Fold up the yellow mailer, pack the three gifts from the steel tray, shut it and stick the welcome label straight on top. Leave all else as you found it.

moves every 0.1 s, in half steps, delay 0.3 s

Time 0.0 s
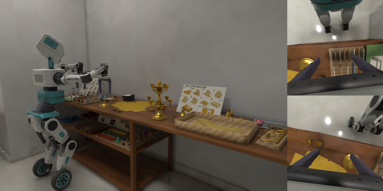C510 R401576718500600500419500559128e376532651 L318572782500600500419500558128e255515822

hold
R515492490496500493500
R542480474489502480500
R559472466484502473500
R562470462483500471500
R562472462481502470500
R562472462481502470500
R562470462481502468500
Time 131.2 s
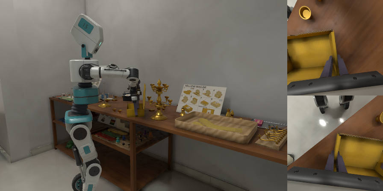C510 R483616656511599501493500600009e481520586 L485614713504600497492503600018e418514737

R502494501 L498510506506498502492
R499456502504498499500 L499510504503498503494
R495416503509496496506 L498510501501498502495
R495406505510496494500 L498508501502498501495
R493422511510496494531
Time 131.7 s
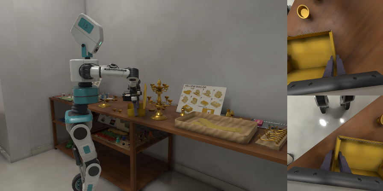C510 R482615656511599501491500600026e481518585 L485614714504600499491501600009e419514736

R486448529514496495500
R481470549517496492540e497482510
R472482573522494487540
R466490590529490485540
R466502597531490485530
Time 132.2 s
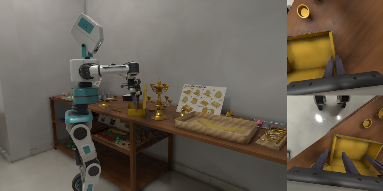C510 R480595659516598512487490599057e482510579 L485614714504600500491500600009e419514736

R471516594529492485500
R476534593526492486500e488542553 Le500502500
R480550586523492490500e484552554
R487552567514496493500e485550542
R495546544e484538537
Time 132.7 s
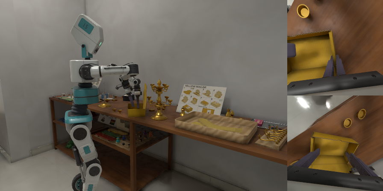C510 R471595684527588539476467591127e479515593 L485614714504600500491500600009e419514736

R500530523502500499500
hold
hold
hold
hold
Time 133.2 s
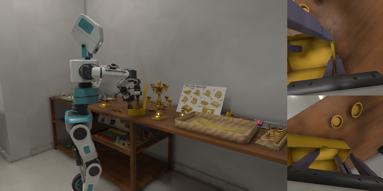C510 R469605697530583547472461588127e476523601 L485614714504600500490500600009e419513736

hold
hold
R500502500
hold
hold
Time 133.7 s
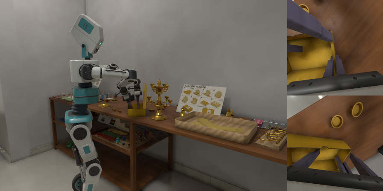C510 R469605697530583547472460587127e476524600 L485614714504600500490500600009e419514736

R500510500498500499500 L498512501499500502507
R500518500496500501500 L498516501
R501522498492500500500 L498520501
R503524495488500499500 L498524501
R504530493486500498500 L498522501502500501507
R503536490484500500500
R503540490484500500500 L498516501499500502500
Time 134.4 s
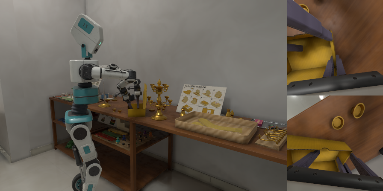C510 R469607697530584545472462588127e476525602 L485614714504600500491500600010e419514736

R503542490482502499500
hold
hold
hold
hold
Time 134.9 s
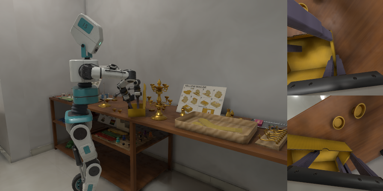C510 R469607697530585544472463589128e475525602 L485615714504600500491500600010e419515736

hold
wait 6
R503510497492500498500e497490510 L498508501501500502490
R501476498502500499500e507478489 L498506501
R496438482e511458480 L498504501
R490414458493500494495e512436476
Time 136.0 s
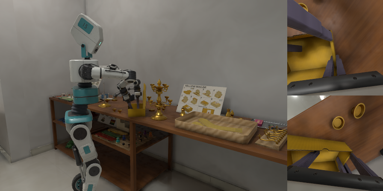C510 R469608697529584545472462588128e476525602 L485615714504600500491500600009e419515736

R490416437489500493500e510428470
R490422427487500494485 L498504501500500500500
R493434417487498494500
R495444408486498492483 L498502501
R494452403486498492500e502446445 L490498499
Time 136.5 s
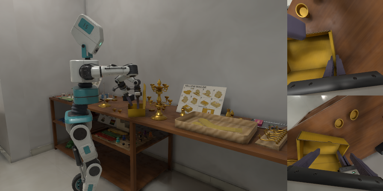C510 R467590687532584544471464589127e479514595 L485616714503600500491500600009e419515736

R497456402486500492490e498448444 L482490499
R499460401486500492500e496454437 L474482495
R504464398486498492494e492460428 L472476488
R520470400487498494500 L466468479
R536478402489500495500 L462462471e482460512
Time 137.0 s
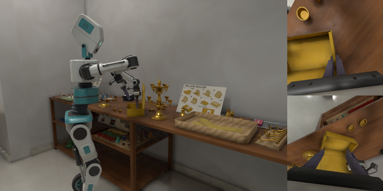C510 R465576662537586535467478592090e480499580 L482614714504600501491499600009e418513737

R550488406491500496500 L462458465e485462509
R559496408491500496496 L465458462e486466507
R564500413493500496500 L468460458
R566502414493500496500 L468462458
R566502414493500496500 L465460460
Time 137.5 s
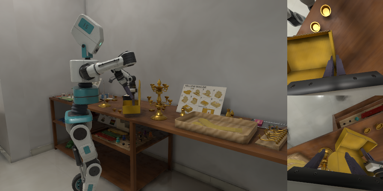C510 R476569633542587526465489593080e475494548 L472603706504600501491499600009e412503742

R566500416493500496496e447524412 L465460460
R566500416493502496500e445524419 L469462461
R566500416493502496500e446526432 L470466463
R563500419493500496500 L476474473
R554500427495500497500 L484482481
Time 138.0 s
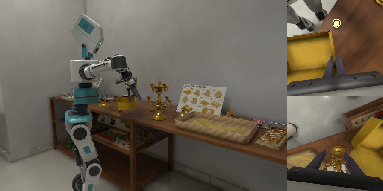C510 R492569612544587522464495593076e464500525 L464594696504600501491499600009e410496742

R535500455497500497500 L492490492
L497496497
hold
hold
hold
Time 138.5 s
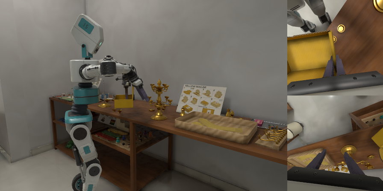C510 R505570595546587519463499593076e451507511 L459588691503600501491499600009e409492741

hold
R500500500
hold
R500498500 L501500498
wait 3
B500500498
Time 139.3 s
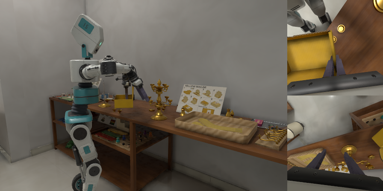C510 R505569595546587518464500593076e451507511 L459588691503600501491500600009e409492741

B500500492
B500500483
B500500473
L501498498 B500500464
R499500498 B500500457
B500500449
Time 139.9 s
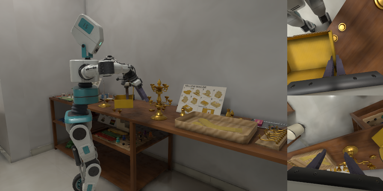C510 R503569591547587517467500594076e448507509 L461588688503600500494500600009e412492740

B500500442
L501500498 B500500436
B500500431
R499502498 B500500426
B500500422
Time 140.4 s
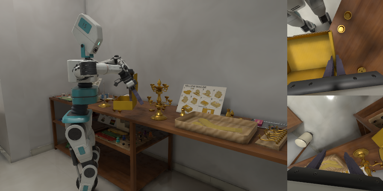C510 R495569566549587508485500599076e427507497 L472588669503600500513500599009e432492731

B500500420
L498500499498500499500 B500500419
B500500419
L500498500 B500500420
B500500421
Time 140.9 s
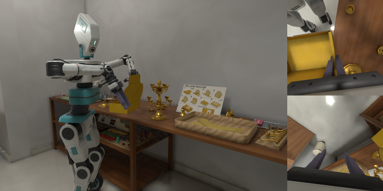C510 R473569533549587493514500599076e389507487 L480588638503600499541500591009e459492709

B500500424
B500500428
L500500500 B500500433
B500500439
R502498501 B500500446
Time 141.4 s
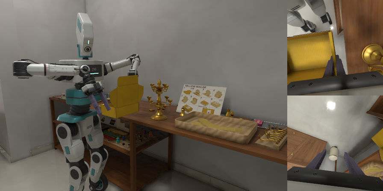C510 R441569507545587479543500590076e347507488 L480588605503600498566500575009e481492679

B500500453
R502500501 B500500460
L499500502 B500500469
B500500478
B500500487
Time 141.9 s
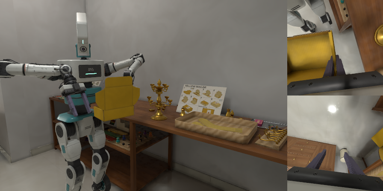C510 R413569494539587469562500579076e314507498 L473588581502600497581500558009e491492650

R502500501 L502498501
hold
hold
L500500500
R500500500
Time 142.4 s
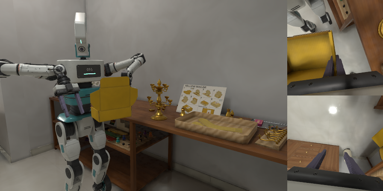C510 R408569493538587468565500576076e309507500 L471588577502600497584500555009e492492645

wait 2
B501500500
B505500500
B512500500
B520500500
B528500500
B535500500
